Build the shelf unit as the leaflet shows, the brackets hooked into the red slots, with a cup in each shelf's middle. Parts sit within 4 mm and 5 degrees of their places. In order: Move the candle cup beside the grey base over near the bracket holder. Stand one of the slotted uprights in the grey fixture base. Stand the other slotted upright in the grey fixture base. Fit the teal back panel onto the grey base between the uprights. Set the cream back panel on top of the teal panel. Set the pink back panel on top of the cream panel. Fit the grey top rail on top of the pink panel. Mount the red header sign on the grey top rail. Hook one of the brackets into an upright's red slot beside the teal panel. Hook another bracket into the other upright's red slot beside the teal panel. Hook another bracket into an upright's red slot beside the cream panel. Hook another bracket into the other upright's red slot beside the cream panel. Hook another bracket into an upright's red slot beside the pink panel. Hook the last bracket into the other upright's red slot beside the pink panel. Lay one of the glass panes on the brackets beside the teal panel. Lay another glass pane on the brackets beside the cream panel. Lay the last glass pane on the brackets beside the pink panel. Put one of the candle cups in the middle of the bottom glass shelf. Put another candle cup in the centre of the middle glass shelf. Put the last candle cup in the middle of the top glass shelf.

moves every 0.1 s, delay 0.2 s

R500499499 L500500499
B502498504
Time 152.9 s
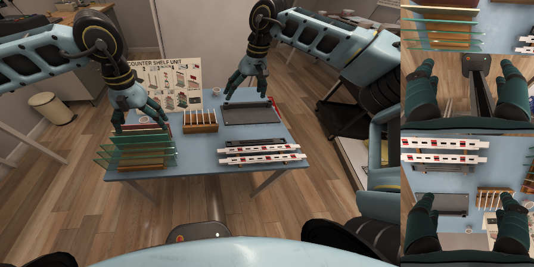C551 R543577361500600500401500490112t519434631i519566631m481566631r481434631e591534302 L458577322500600500600500510112t519566631i519434631m481434631r481566631e395533280 E494552

B506492515
B513485530
B519478545
B525472557
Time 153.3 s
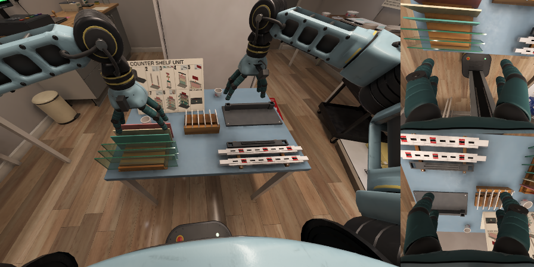C551 R543576361501600500401501490112t519434631i519566631m481566631r481434631e592534301 L458577323500600500600500510112t519566631i519434631m481434631r481566631e396533281 E494552

B529468566
L501499499 B532466571
B532465574
R499499498 B532465573
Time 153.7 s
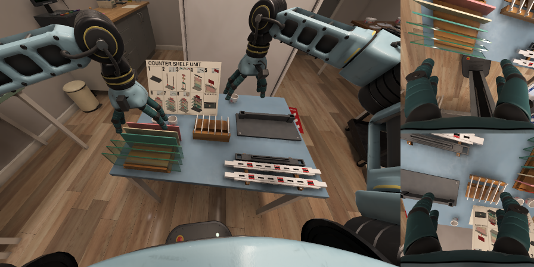C551 R543577361500600500401500490112t519434631i519566631m481566631r481434631e591534298 L458577323500600500600500510112t519566631i519434631m481434631r481566631e395533281 E494552

B530468568
B526472559
B520477548
B515483535
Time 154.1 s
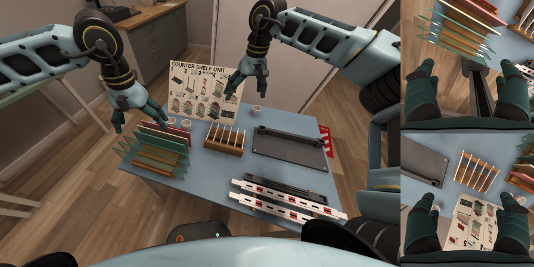C551 R543577361500600500401500490112t519434631i519566631m481566631r481434631e591534299 L458577322500600500600500510112t519566631i519434631m481434631r481566631e395533280 E494552

B508490520
hold
hold
hold
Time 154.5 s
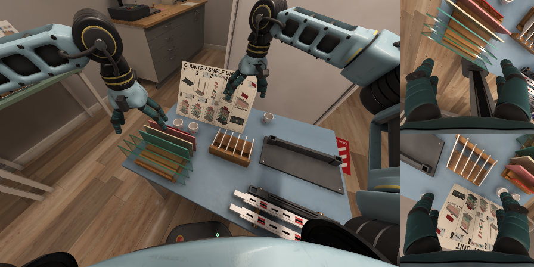C552 R543577360500600500400500490112t519434631i519566631m481566631r481434631e591534301 L458577322500600500600500510112t519566631i519434631m481434631r481566631e395533279 E494552

hold
hold
hold
hold
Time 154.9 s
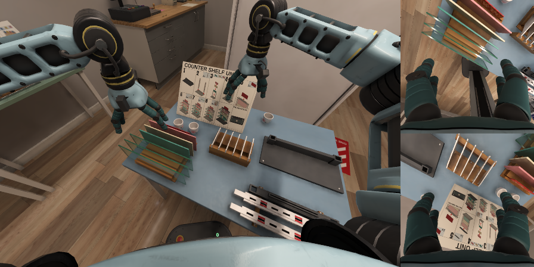C551 R543577361500600500401500490112t519434631i519566631m481566631r481434631e591534302 L458577323500600500600500510112t519566631i519434631m481434631r481566631e396533280 E494552

hold
hold
hold
hold
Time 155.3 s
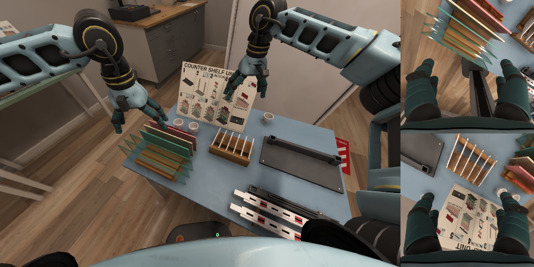C551 R543577361500600500401500490112t519434631i519566631m481566631r481434631e591534302 L458577322500600500600500510112t519566631i519434631m481434631r481566631e395533280 E494552

E493498
E471490
E439479
E409469
E393464
E397465
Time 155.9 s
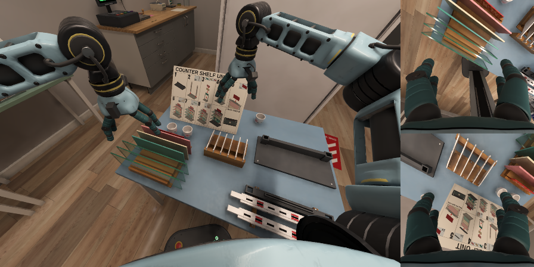C549 R531577364500600500402500480112t519434631i519566631m481566631r481434631e584534310 L450577317500600500598500519112t519566631i519434631m481434631r481566631e392534269 E488550

E421473
hold
hold
hold
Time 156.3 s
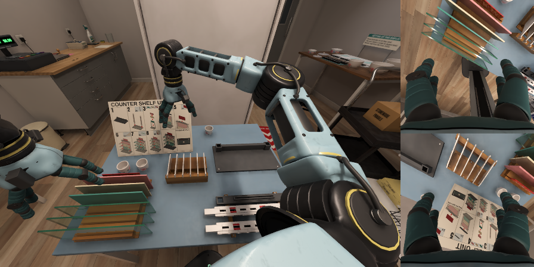C541 R475580363500600500419500442112t519434631i519566631m481566631r481434631e546537336 L420580288500600500582500558112t519566631i519434631m481434631r481566631e387536219 E464541

hold
hold
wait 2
R507506506501502501500t500511500i500490500m500490500r500510500 L494504490501500499500t500489500i500511500m500511500r500489500
R515514514501503502500t500512500i500488500m500488500r500512500 L486509481502501498500t500488500i500512500m500512500r500488500
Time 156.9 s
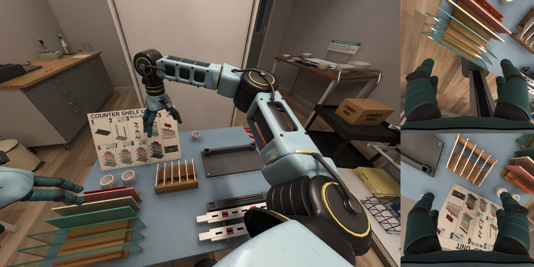C540 R465580361500600500423500436112t519434631i519566631m481566631r481434631e538537339 L416580281500600500577500564112t519566631i519434631m481434631r481566631e388537211 E460540

R525525525502506504500t500511500i500489500m500489500r500511500 L476515467503502496500t500489500i500511500m500511500r500489500
R532532532503508505500t500510499i500490499m500490499r500510499 L470519458503502495500t500489499i500510499m500510499r500489499
R537536537504510506500t500511500i500489500m500489500r500511500 L468522450504502494500t500489500i500511500m500511500r500489500
R540537539505510507500t500510500i500489500m500489500r500511500 L468523446504502494500t500488500i500511500m500511500r500489500
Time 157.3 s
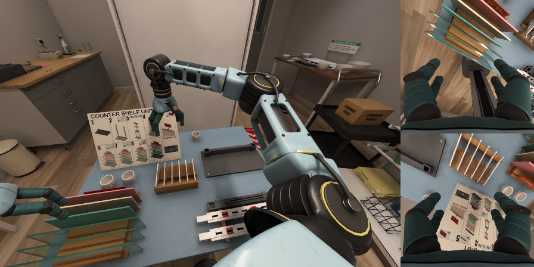C540 R470585366498600501420499439092t519446631i519554632m481554632r481446632e542539340 L411583275503600502578496562092t519554631i519445631m481445631r481555631e387539204 E460540

R541537540506511507500i500490501m500490501r500510501 L471522443503502495500t500488500i500512500m500512500r500488500
R540537540507512506500i500497500m500497500r500503500 L473522442503502496500t500488500i500511500m500511500r500488500
R537537542508513506500t500507500i500490500m500490500r500510500 L476521441502502497500t500488500i500511500m500511500r500489500
R534538544510514505500t500515498i500479497m500479497r500521497 L477521440501502497500t500488500i500512500m500512500r500488500
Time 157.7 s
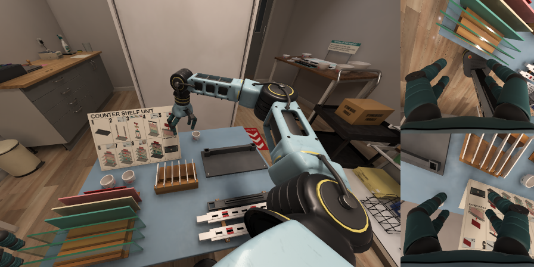C540 R483598380491599507414495449070t519457631i519543632m481543632r481457632e555546341 L401591258510599507579488560065t519539631i519458631m481458631r481542631e387548182 E460540

R528539546512515504500t500499499i500501499m500501499r500499499 L479520439t500488500i500512500m500512500r500488500
R522540547513515503500t500494500 L480519439500501499500t500488500i500512500m500512500r500488500
R515541548514516502500e492511503 L482517438t500488500i500512500m500512500r500487500e539517454
R510542548514516501500i500506500m500506500e482511505 L483516437t500495500i500513500m500513500r500487500e541516459
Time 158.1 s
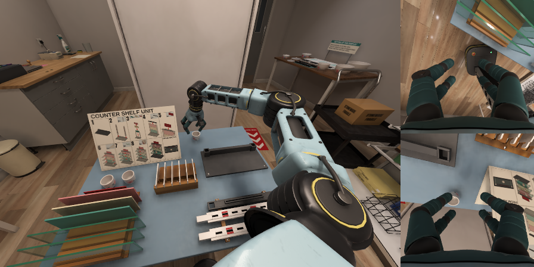C540 R493611395487597519407495463053t519464630i519533631m481533631r481467631e563552340 L393598239513599509580484558038t519525631i519471631m481471631r481529631e395555161 E460540

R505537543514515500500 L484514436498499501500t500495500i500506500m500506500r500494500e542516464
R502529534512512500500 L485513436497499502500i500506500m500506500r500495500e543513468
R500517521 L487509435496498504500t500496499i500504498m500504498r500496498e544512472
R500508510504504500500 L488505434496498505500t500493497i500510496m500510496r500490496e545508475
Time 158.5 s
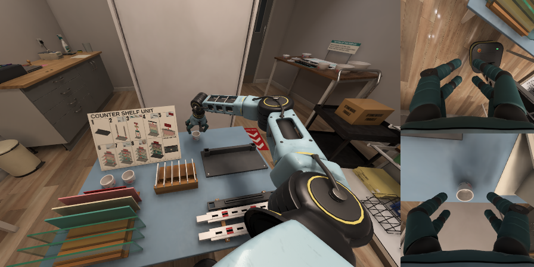C540 R497624410491593535402499479068t519457631i519542631m481542631r481458631e559555341 L387603218513599509579484559017t519516631i519482631m481482631r481517631e409561146 E460540

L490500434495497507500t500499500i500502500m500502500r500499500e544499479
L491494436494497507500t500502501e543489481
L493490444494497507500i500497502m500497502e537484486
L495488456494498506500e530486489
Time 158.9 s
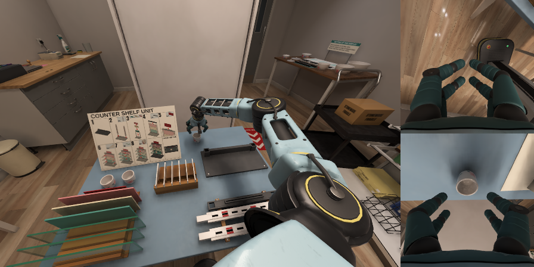C540 R497627415493592540401500484068t519457631i519542631m481542631r481458631e555557342 L382605197507600506579491561007t519512630i519488630m481488630r481512630e424563136 E460540

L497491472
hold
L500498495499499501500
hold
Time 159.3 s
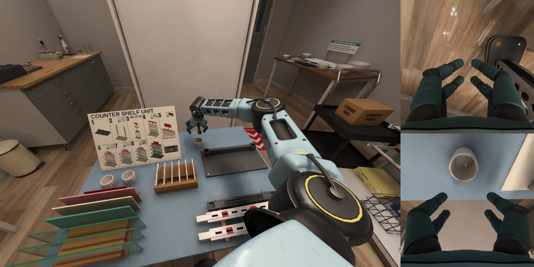C540 R497627415493591540401500484068t519457631i519542631m481542631r481458631e554557342 L380602184501600501577499563012t519514631i519486631m481486631r481514631e435560132 E460540

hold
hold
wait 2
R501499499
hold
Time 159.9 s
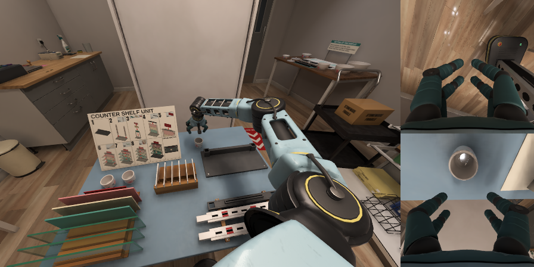C540 R497627415493591540401500484068t519457631i519542631m481542631r481458631e555557342 L380602183500600500577500564012t519515631i519486631m481486631r481514631e436559132 E460540

hold
R503499495500497500500
R505499490500493500500
R509498482501488500500
R511497476501484500500
R513498471500481500500
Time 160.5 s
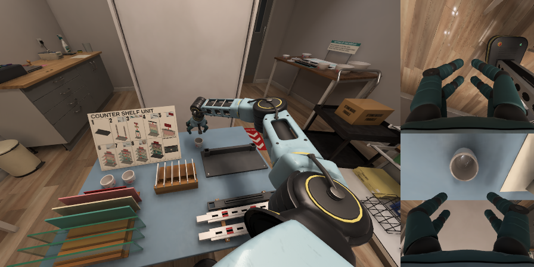C540 R497627413492591540402500481068t519457631i519542631m481542631r481458631e557557341 L380602183500600500577500564012t519515631i519486631m481486631r481514631e436559132 E460540

R514499469500481500500
R513501472499483500500
R511502476499486500500
R507502484
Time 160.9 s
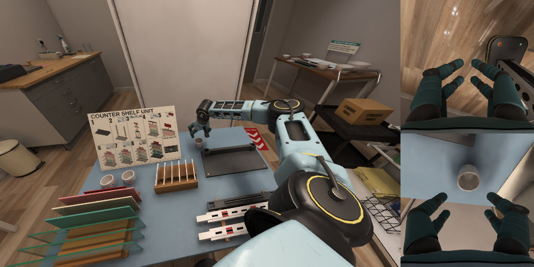C540 R501627405485591539407500463068t519457631i519542631m481542631r481458631e568557338 L380602183500600500577500564012t519515631i519486631m481486631r481514631e436560132 E460540

hold
hold
hold
hold
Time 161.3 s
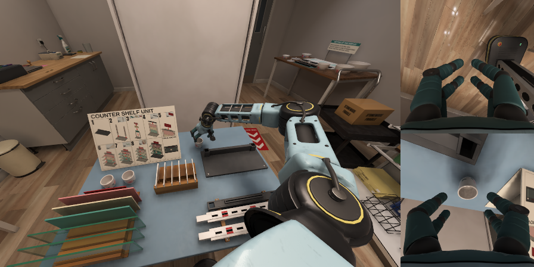C540 R503627399480591536412500452068t519457631i519542631m481542631r481458631e574557336 L380602183500600500577500564012t519515631i519486631m481486631r481514631e436559132 E460540

R500504501
R498510502
R497517505
R496522507
R496524507
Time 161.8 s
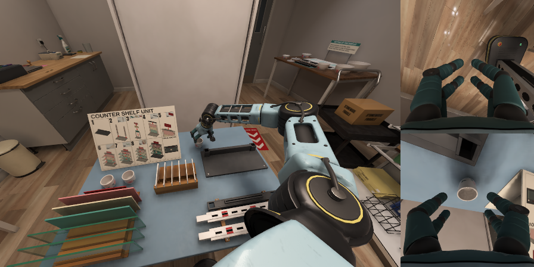C540 R503629399480591535412500452068t519457631i519542631m481542631r481458631e573557336 L380602183500600500577500564012t519515631i519486631m481486631r481514631e436559132 E460540

R496524507501499500500
R496523507
R496523507
R497520506
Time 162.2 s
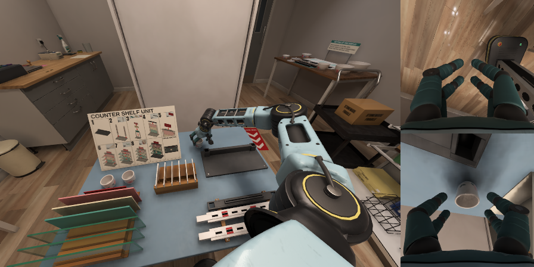C540 R501637402480591535413500451068t519457631i519542631m481542631r481458631e569560338 L380602183500600500577500564012t519515631i519486631m481486631r481514631e436559132 E460540

R497516505
R499510503
hold
hold
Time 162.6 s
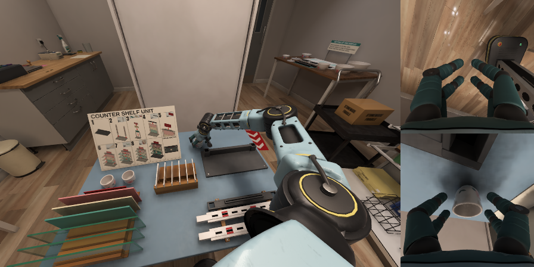C540 R500644404480591536413500451068t519457631i519542631m481542631r481458631e565562339 L380602183500600500577500564012t519515631i519486631m481486631r481514631e436559132 E460540

Rt500505500i500495500m500495500r500506500
hold
Rt500505500i500495500m500495500
Rt500505500i500495500m500495500r500505500
Rt500505500i500495500m500495500r500505500
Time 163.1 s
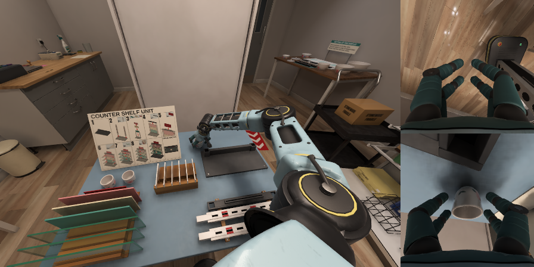C540 R500645404480591536413500451062t519461631i519539631m481539631r481461631e564563339 L380602183500600500577500564012t519515631i519486631m481486631r481514631e436560132 E460540

Rt500505500i500495500m500495500r500505500
Rt500505500i500495500m500495500r500505500
Rt500505500i500495500m500495500r500505500
Rt500505500i500495500m500495500r500505500
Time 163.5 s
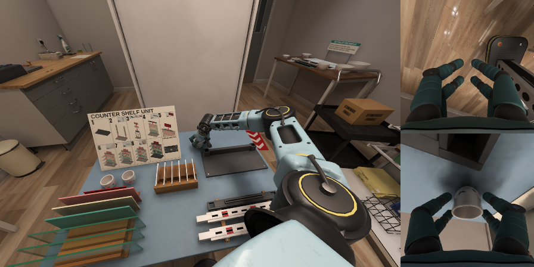C540 R500645404480591536413500451052t519466631i519534631m481534631r481466631e564563339 L380602183500600500577500564012t519515631i519486631m481486631r481514631e436560132 E460540

Rt500505500i500495500m500495500r500505500
Rt500505500i500495500m500495500r500505500
Rt500505500i500495500m500495500r500505500
Rt500500499i500499500m500501500r500505500
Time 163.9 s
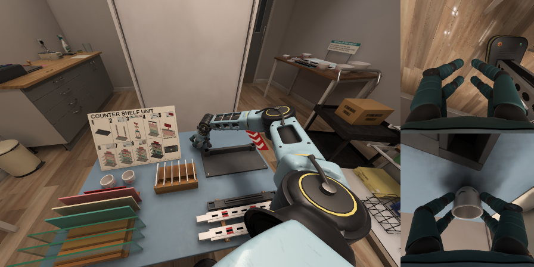C540 R500645404480591536413500451041t519472631i519529631m481529631r481471631e564563339 L380602183500600500577500564012t519515631i519486631m481486631r481514631e436560132 E460540

Rt500503499i500496499m500497499r500503499
Rt500508498i500488497m500489497r500509498
Rt500513496i500481494m500480494r500516495
Rt500514496i500478493m500479494r500518494
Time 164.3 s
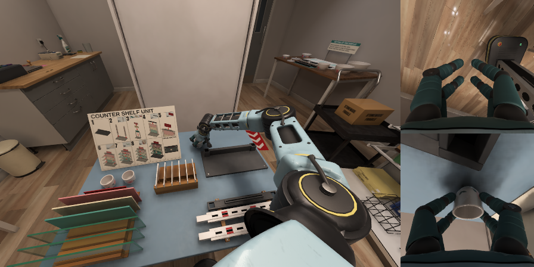C540 R500645404480591536413500451039t519473631i519528631m481529631r481475631e564563339 L380602183500600500577500564012t519515631i519486631m481486631r481514631e436560132 E460540

Rr500518494
Ri500480494m500482495
hold
hold
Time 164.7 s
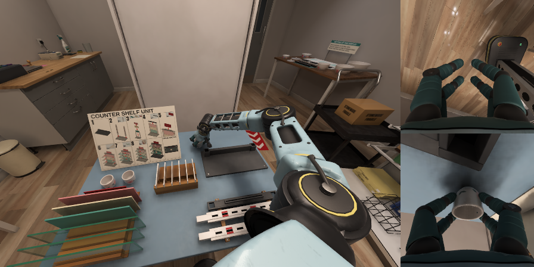C540 R500645404480591536413500451035t519475631i519526631m481525630r481476630e564563339 L380602183500600500577500564012t519515631i519486631m481486631r481514631e436559132 E460540

R501495499
R501491499
R501485499
R500481499
R500479499
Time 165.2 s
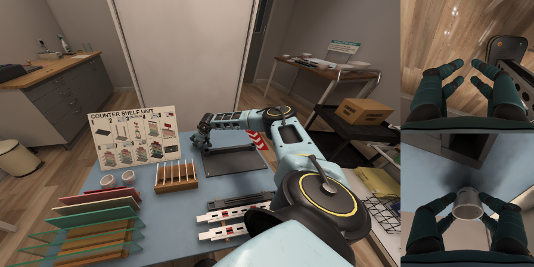C540 R500643404480591536413500451035t519475631i519526631m481525630r481476630e565562339 L380602183500600500577500564012t519515631i519486631m481486631r481514631e436559132 E460540

R500480500e504491499
R500486500
hold
hold
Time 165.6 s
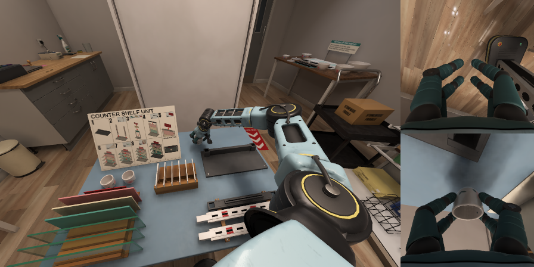C540 R500637404480591536413500451035t519475631i519526631m481525630r481476630e566561339 L380602183500600500577500564012t519515631i519486631m481486631r481514631e436559132 E460540

hold
R501499499
hold
R501497499 L501498499
R501493499e500494500 L500494499e499495500
R501487499e499487500 L500487499e499488500
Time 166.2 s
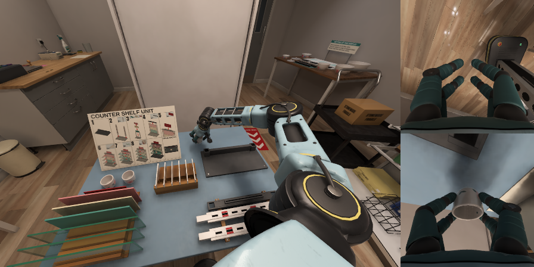C540 R500636404480591536413500451035t519475631i519526631m481525630r481476630e567559339 L380602183500600500577500564012t519515631i519486631m481486631r481514631e436559132 E460540

R501479499e499479500 L500480499e499479500
R500472499e499473500 L501473499e499473500
R500466499e501471500 L501466499e498472501
R500467499e501472500 L501467499e498473501
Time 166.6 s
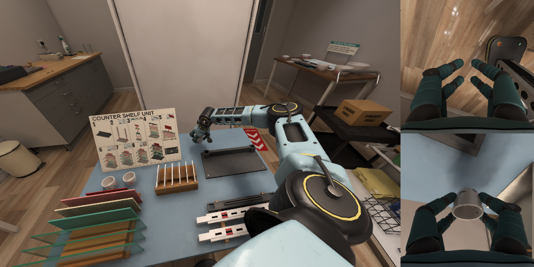C540 R500636404480591536413500451035t519475631i519526631m481525630r481476630e567560339 L380602183500600500577500564012t519515631i519486631m481486631r481514631e436561132 E460540

R501470500e500474500 L501471499e499473500
R501474500e500476500 L501476499e499475501
R501474500e499475500 L501475499e499475500
R501475499e500476500 L501475499e499475501
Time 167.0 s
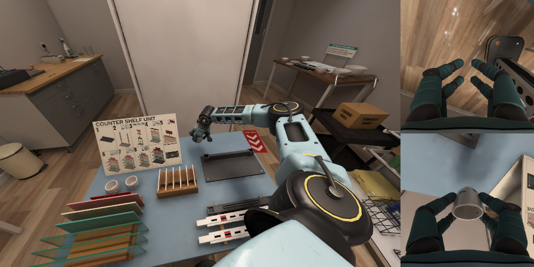C540 R500634404480591536413500451035t519475631i519526631m481525630r481476630e567560339 L380600183500600500577500564012t519515631i519486631m481486631r481514631e436560132 E460540

R500474499e499474500 L501474499e499474500
R500476499e499476500 L500477499e500475500
R500474499e499474500 L500475499e499474500
R501473499e500474500 L500474499e499474500
